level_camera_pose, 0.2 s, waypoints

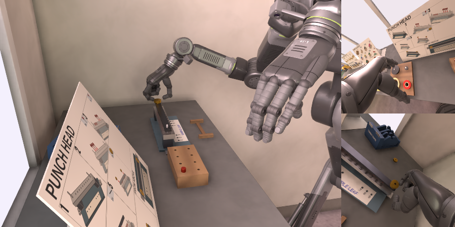R -52 388 1024, 0 100 0, -95 0 -31, 18, tips 17 24 106, 17 71 108, 7 44 74, -10 40 66, -21 39 60. L 175 204 439, 0 100 0, 82 0 58, 96, tips 15 12 123, 21 -106 124, 4 -106 125, -13 -107 122, -28 -104 102. Base. Camera 462, -1 40 92, 100 1 0
R487597506500600500405500469018t500500500i500500500m500500500r500500500l500500500 L544551360500600500582500558096t500500500i500500500m500500500r500500500l500500500 B500500500

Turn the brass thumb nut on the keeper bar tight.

R483597502500600500405500468017i500498499r500500499l501500499
